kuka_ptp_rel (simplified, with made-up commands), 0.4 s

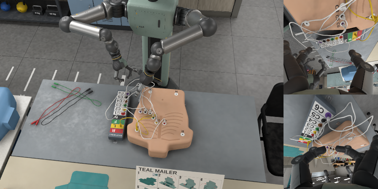R joints 92 50 -85 133 -67 -11 32, 475 -75 182, 33 41 -85, -77 64 1, 22, tips 0 -20 129, 23 103 129, 0 19 130, -23 99 132. L joints 125 25 -119 97 -53 33 -22, 561 49 247, 2 -31 -95, 98 -19 8, 102, tips 0 61 145, 23 -102 129, 0 -59 146, -23 -102 130. Torso joints 679. Base. Camera 1546 329 1571, -57 -16 -81, -25 97 -2

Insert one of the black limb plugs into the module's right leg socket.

R: PTP_REL {A1 -9.58, A2 15.96, A3 1.59, A4 -7.93, A5 16.62, A6 13.25, A7 -29.89}
R: GRIP(15.5)
R: SET_thumb({thumb_x 0.0, thumb_y 1.6, thumb_z -0.6})
R: SET_index({index_x 0.0, index_y -0.9, index_z 0.9})
R: SET_middle({middle_x 0.0, middle_y -1.6, middle_z -0.5})
R: SET_ring({ring_x 0.0, ring_y -0.9, ring_z 0.9})
L: PTP_REL {A1 1.29, A2 1.45, A3 1.49, A4 0.72, A5 -1.17, A6 -0.03, A7 3.25}
L: GRIP(76.1)
L: SET_thumb({thumb_x 0.0, thumb_y -10.3, thumb_z 0.0})
L: SET_middle({middle_x 0.0, middle_y 13.7, middle_z -1.0})
